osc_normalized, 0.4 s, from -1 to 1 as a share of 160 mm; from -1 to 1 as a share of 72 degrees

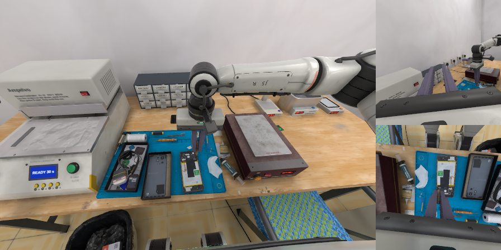R 408 -62 94, 0 0 -100, 8 100 0, 9. L 377 345 354, 73 -68 1, -68 -73 0, 24. Base. Head -5 46. Camera 150 -7 481, 70 -6 -72, -9 -100 0

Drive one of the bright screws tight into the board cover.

[-0.004, 0.002, -0.016, -0.001, 0.001, 0.437, 1.00, 0.000, 0.000, 0.000, 0.000, 0.000, 0.000, 0.62, 0.000, 0.000, 0.000, 0.000, 0.000]
